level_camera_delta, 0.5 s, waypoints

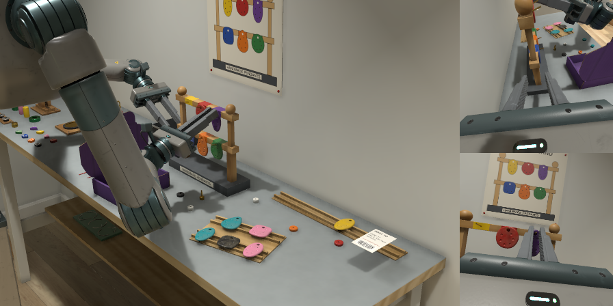R -66 591 1653, 71 -35 60, 64 -1 -77, 14. L -200 699 1864, 56 50 -66, -76 0 -64, 42. Base. Camera 826, -1 40 92, 100 2 0

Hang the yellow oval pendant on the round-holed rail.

R487501470497500505500 L500500500 B500500500
